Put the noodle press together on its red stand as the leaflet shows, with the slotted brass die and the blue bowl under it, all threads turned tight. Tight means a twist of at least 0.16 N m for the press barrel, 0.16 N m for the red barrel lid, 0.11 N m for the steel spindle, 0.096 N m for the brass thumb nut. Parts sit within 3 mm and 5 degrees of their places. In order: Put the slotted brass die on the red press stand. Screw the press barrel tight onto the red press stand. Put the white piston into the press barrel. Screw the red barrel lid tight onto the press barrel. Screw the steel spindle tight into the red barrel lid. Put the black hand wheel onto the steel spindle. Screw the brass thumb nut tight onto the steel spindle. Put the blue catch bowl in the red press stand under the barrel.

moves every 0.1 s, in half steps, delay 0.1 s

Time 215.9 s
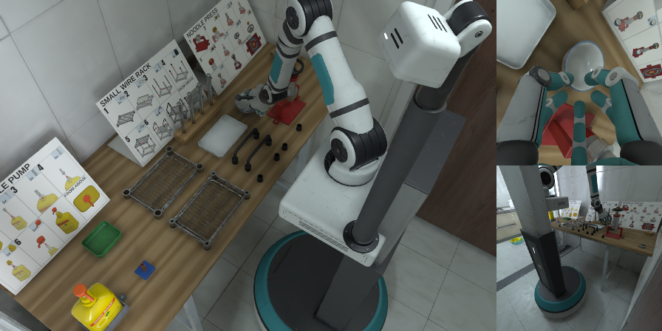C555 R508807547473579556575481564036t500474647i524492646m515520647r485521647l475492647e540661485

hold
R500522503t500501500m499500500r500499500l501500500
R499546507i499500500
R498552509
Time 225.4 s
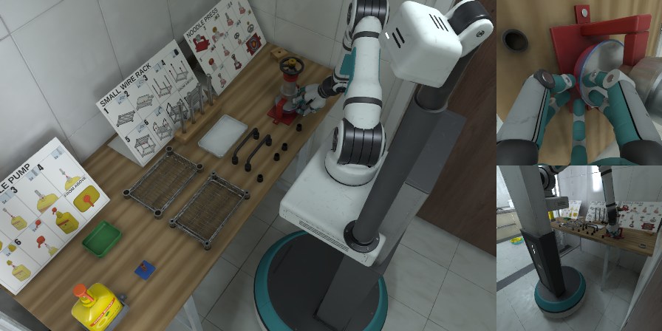C555 R555820554449582527515477596027t500479647i521493647m513518647r487517647l479493647e583674500

R535450479t500490500i509497500m505508500r495508500l491497500
R552444468t500491500i508498500m505507500r495507500l492497500
R568438460
R572438458i503499500
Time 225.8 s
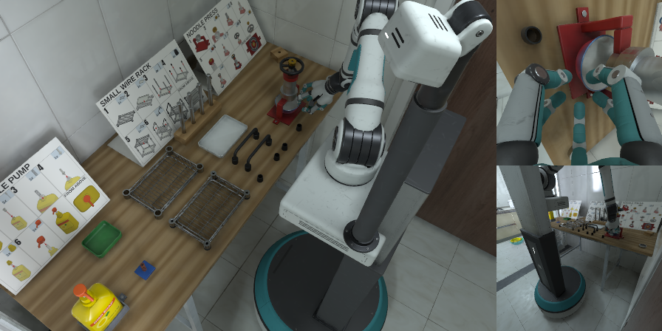C555 R562810550449582527515477596044t500469647i528491646m517524647r483524647l471491647e587665495

R560448464r499501500
R543462473
R521482486
R505494497
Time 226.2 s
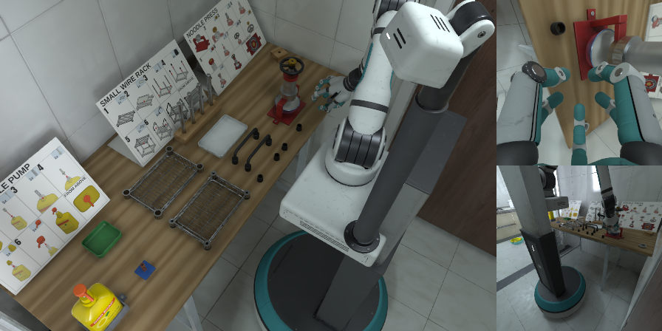C555 R575799543449581527515477596050t500467647i531490646m519526647r481527647l469490647e594656485

hold
hold
hold
hold
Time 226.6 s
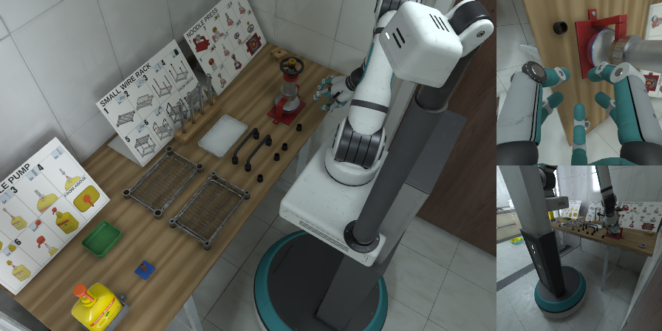C555 R576799543449581527515477596050t500467647i531490646m519526647r481527647l469490647e595655485

hold
hold
hold
hold
